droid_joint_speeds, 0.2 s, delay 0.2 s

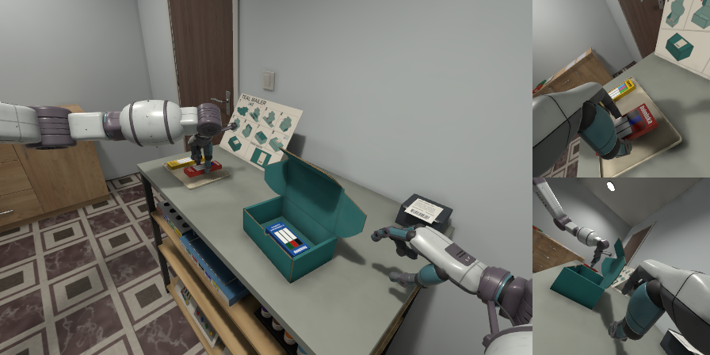R joints 72 41 -45 54 137 -75 -90, 835 -280 100, 14 65 -75, 16 73 67, 45, tips 21 13 153, 21 103 155, 9 54 93. L joints 76 45 -58 84 32 -110 113, 779 445 52, 1 0 -100, -2 -100 0, 29, tips 21 -23 153, 22 -92 154, 9 -54 81. Torso joints 499. Base. Camera 346 -378 509, 61 63 -48, 74 -67 5

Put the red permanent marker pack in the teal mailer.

[0.02, 0.01, 0.00, 0.02, 0.00, 0.00, 0.01, 0.62, 0.000, 0.000, 0.000, 0.000, 0.000, 0.000, 0.000, 0.000, 0.000, 0.11, 0.14, -0.15, 0.49, 0.07, 0.37, -0.65, 0.88, 0.000, 0.000, 0.000, 0.000, 0.000, 0.000, 0.000, 0.000, 0.000, -0.008, 0.000, 0.000, 0.00]
